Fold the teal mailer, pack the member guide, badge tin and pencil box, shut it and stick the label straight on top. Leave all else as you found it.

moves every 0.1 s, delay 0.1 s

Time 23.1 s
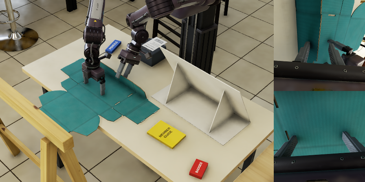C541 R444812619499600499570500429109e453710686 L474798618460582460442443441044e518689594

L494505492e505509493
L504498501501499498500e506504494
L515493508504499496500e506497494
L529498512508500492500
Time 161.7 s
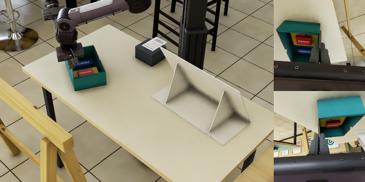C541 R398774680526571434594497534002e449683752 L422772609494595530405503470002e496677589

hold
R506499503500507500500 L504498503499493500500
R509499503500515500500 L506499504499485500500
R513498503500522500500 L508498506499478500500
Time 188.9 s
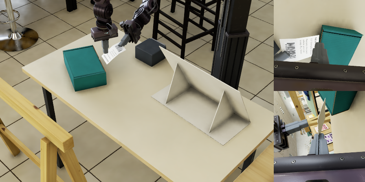C541 R475772649452525416528595512000e519713770 L459769632500600500408500460000e521669605

R501499501
R501499502 L501499502
hold
hold
hold
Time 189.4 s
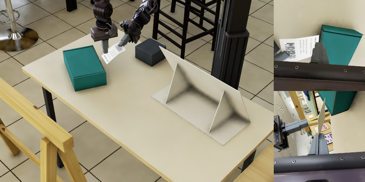C541 R475772649452525416528595512000e519713770 L459769633500600500408500460000e521669605

B502500499
B509500497
L501500500 B519500495
B528501492
B535501490
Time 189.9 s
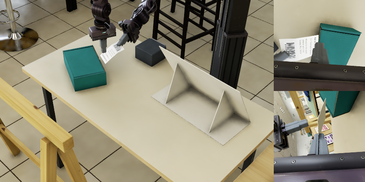C541 R470772650451525417528595512000e513713769 L454769633499600500408499461000e512670605

B540500489
B541500489
B539500489
B534500490
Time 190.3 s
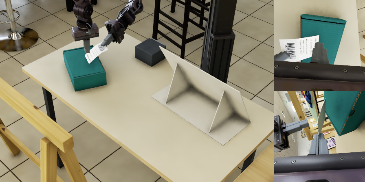C541 R449773651448525418529595511000e498713769 L432770635500600500407500464000e492670605

B527500492
B519501495
B510501497
hold
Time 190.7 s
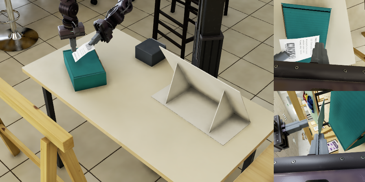C541 R438773652446525420529595510000e490713770 L421769637500600500406500466000e481669604

hold
hold
hold
hold
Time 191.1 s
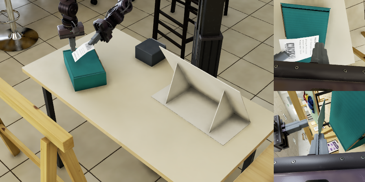C541 R439772652446525420529595510000e491713770 L422769636500600500406500466000e481669605

hold
hold
hold
hold
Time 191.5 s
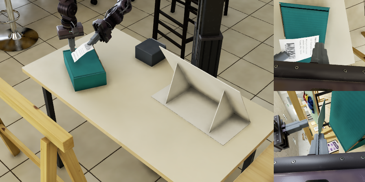C541 R438773652446525420529595510000e490713769 L421769636500600500406500466000e481670605

hold
R500504501
R500510501
R500518501
